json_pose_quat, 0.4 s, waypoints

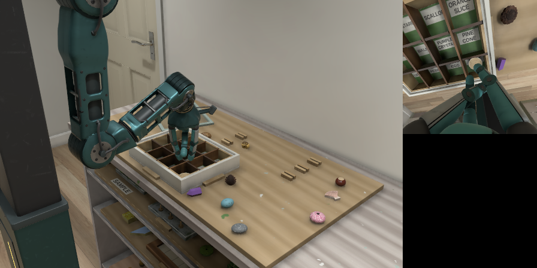R 350 58 111, 2 1 -100, -69 -72 -2, 31, tips 0 35 135, 16 9 162, -16 9 162. Base. Camera -258 -804 694, 55 71 -45, 79 -62 -1
{"arm": {"position": [0.350, 0.058, 0.111], "rotation": [0.009, -0.928, 0.373, -0.005], "gripper": 0.031, "thumb": [0.000, 0.035, 0.135], "index": [0.016, 0.009, 0.162], "middle": [-0.016, 0.009, 0.162]}, "base": [0.000, 0.000, 0.000]}

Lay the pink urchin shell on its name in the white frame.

{"arm": {"gripper": 0.046, "index": [0.027, 0.016, 0.163], "middle": [-0.027, 0.015, 0.161]}}
